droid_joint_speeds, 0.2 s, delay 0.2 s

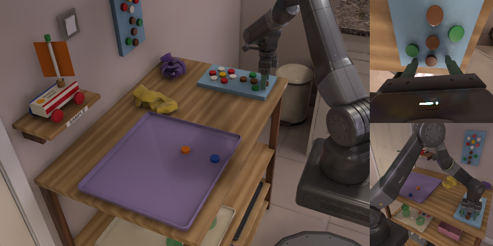R joints 40 50 80 0 50 -49, 434 -396 878, -1 0 -100, 16 -99 -1, 70. Torso joints 482. Base. Camera 60 966 1750, 39 -69 -61, -89 -45 -6

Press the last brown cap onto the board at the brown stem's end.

[-0.01, -0.21, -0.02, 0.00, 0.23, 0.01, 0.36, 0.000, 0.000, 0.000, 0.00]
